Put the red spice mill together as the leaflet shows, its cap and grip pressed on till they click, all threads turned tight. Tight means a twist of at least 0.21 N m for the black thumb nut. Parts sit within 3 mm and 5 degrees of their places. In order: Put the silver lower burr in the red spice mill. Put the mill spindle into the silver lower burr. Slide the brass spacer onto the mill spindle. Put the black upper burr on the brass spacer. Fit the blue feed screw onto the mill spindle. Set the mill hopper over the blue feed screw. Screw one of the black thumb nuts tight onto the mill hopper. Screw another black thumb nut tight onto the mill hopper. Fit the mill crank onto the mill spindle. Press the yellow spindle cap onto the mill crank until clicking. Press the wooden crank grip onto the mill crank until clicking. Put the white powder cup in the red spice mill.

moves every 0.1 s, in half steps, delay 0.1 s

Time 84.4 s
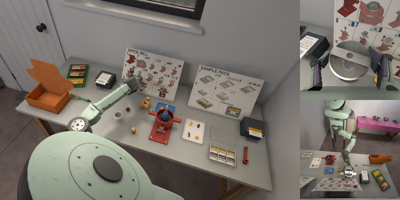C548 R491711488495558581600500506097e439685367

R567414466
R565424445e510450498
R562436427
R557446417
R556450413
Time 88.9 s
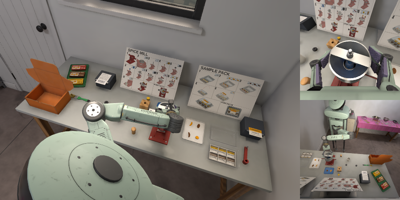C548 R542708420496557582600499506097e455666373

hold
R500500500
hold
R500500500500500500523
hold
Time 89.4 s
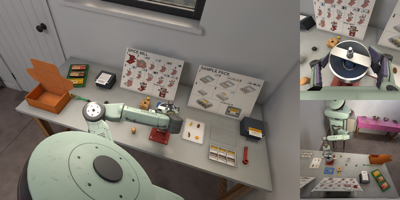C548 R542709420496557582600499505098e455666373

hold
hold
hold
hold
hold
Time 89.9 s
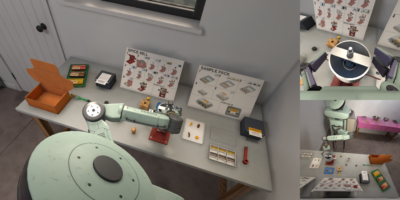C548 R542709419496557582600499505120e455666373

hold
R500486482
R502472459
R502456440
R502446438498496496460
R495432458495488488460
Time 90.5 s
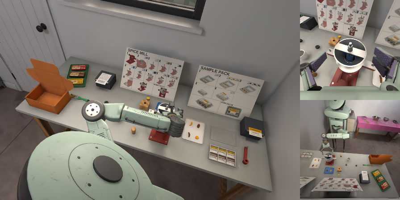C548 R543701409496557582600498506120e456662372

R489426485492478479460
R482434511491474476460e498486493
R482448527491472476460
R478462537493468475460
R478474540494468476460
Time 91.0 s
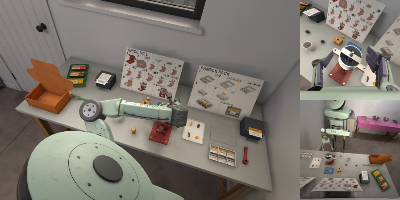C548 R538686411491564576594479529083e455660370

R479482542494466476464e501496499
R479488542494468479500e499476489
R476490543494466479500e501478490
R474492544496466478500e503496500
R477496544496468478500e505508507
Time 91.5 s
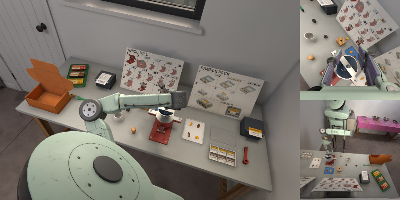C548 R532682422482571568574464556047e455658370

R479498545496468480500
R477498544496466480500
R477500547496466480500
R476500548497466479500
R476500545496466480500
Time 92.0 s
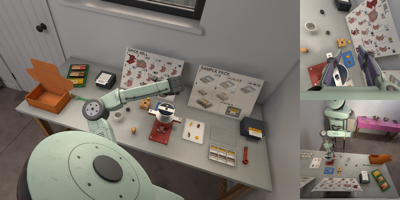C548 R527682433477577560550456575047e458660372

R477500544496466480500
R479502545496466480500
R477502547497466479500e515506508
R479502545497466479500e513490501
R476500545497466479500e513480498
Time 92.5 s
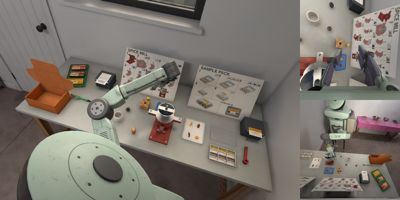C548 R520683446475584548511454588047e462662374

R477500544496468480500e517488502
R477502544496468480500e520502507
R477504544496466480500e523508510
R476506540496464480500e522510511
R477508535496466480500e520508510
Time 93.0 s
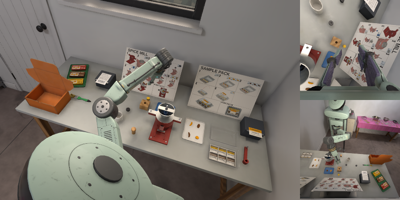C548 R514683457478591536475459588047e468662376

R478512531497466482500
R476514530497466482500
R475516526496464483500
R474520520496464483500
R472524513496464483500
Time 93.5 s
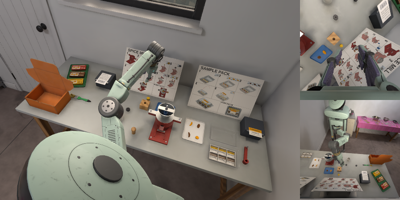C548 R508687464482595527446468578047e472664378

R472528510496464486500
R472530505496464486500
R472536499493464486500
R468540491493464486500e472520499
R466544484495464488500
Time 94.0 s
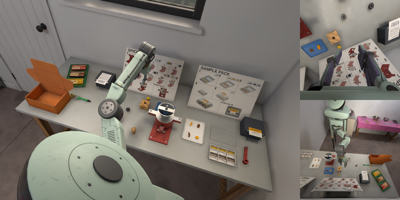C548 R500696465489598517418482554047e470670379

R466550475494464489500e450526490
R468554469492464491500e448518486
R468558464492464491500e441508480
R465560458492462491500e436514476
R463564457491462489500e439530478
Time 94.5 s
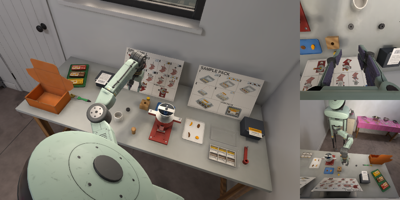C548 R491710456493599508403491524047e455675375

R465564458491464489500e443538477
R466570460490464491500
R469570462491466492500
R480564474494478495500
R491550489497490497500
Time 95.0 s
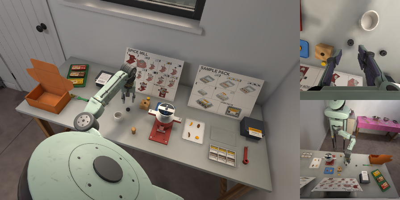C548 R483728447499600501400499495047e442686369

R499528499
hold
hold
hold
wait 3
R501510499500488500500
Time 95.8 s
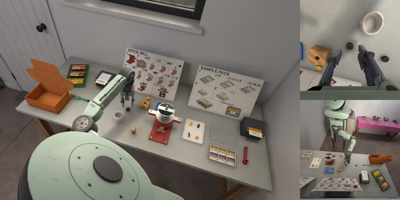C548 R483731447500600500400500494047e441688369

R501522499500476500500
R501540499499476499500e493518499
R501552499500482497500e493522496
R501550499501490499500
R500536500
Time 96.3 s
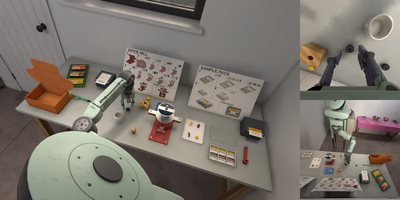C548 R484740446501600500402501478047e440693368

R500518500
hold
hold
R500498500500500500469
hold
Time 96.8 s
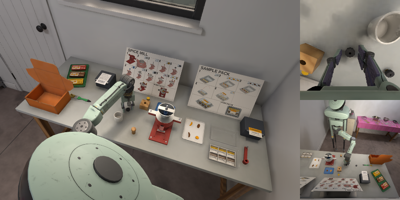C548 R484744446500600500403501478047e440694368

hold
hold
hold
hold
hold
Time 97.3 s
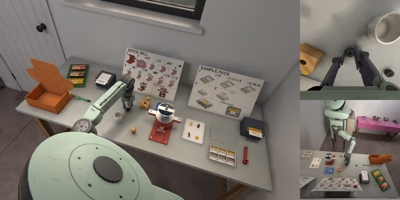C548 R484743446500600500403500478027e440694368

hold
hold
hold
R500478500
R507452498500498500500
R524428491500490500500
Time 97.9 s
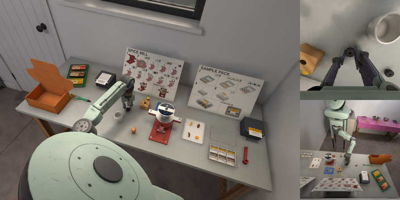C548 R484741446501600500403501478027e440692368

R544420480499482501500e515454510
R566420473499476501500e519432509
R577426467500470500500e523434510
R583430464499468499500e527434508
R586428464499468499500e534430506
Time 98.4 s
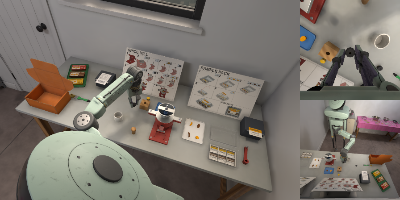C548 R499721440500600501409500458027e446677370

R584428465499468499500e540438509
R587428465500466500500e545450510
R583430467500466500500e546458511
R583430467500468500500e550456510
R584430465499468499500e554456508
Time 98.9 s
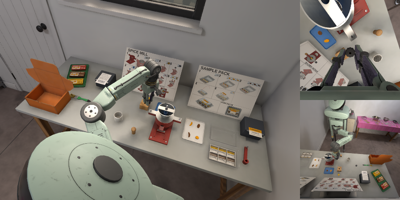C548 R521702431500600501426500433027e458663373

R583432464499468499500e557456505
R586436464500466500500e561458503
R583444464500466500500
R587462462500466500500
R585486461501466499500
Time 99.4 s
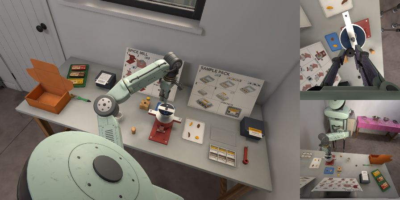C548 R543686422500600500449500414027e474653374

R573524463501470499500
R553556470500478500500
R537578476499484499500
R527582481499488499500
R519570485500490497500
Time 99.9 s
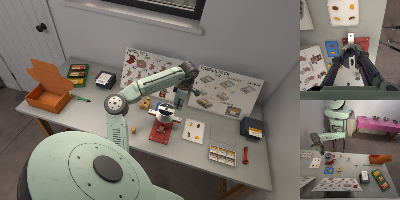C548 R558697414499600500469500405027e479658378

R514550491500494500500
R507526495500496500500
hold
hold
hold
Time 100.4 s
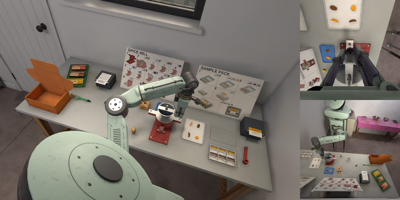C548 R561706412500600500473500404027e479661379

R500500500
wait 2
R510506498
R520514496
R518518497
R510518498
R504516498500500497500e497502500
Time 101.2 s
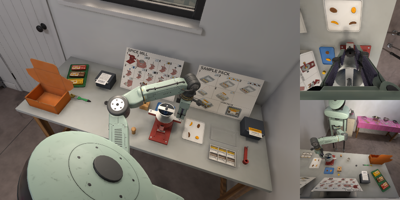C548 R564709411499600500473500404027e481663380

R501512499
R500506500
hold
hold
hold
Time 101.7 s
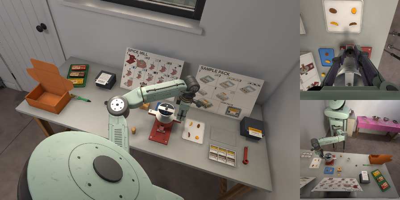C548 R564711411501600500473501404027e480663380

R499510501
R499516501499508501500
R500514500499546501500
R500506500501588501500e500518506
R499504501500610500500
R499504501500616500500e500520506
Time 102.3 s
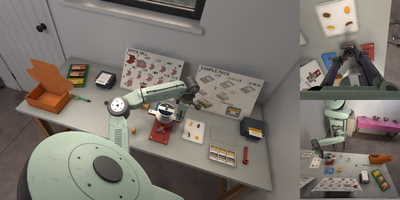C548 R564713411500600500437500422027e481667381

R500504503500618500500
R500504503503616500500e499518504
R500504503503618500500
R500504503500616500500e502516504
R500504503500616500500e500498500
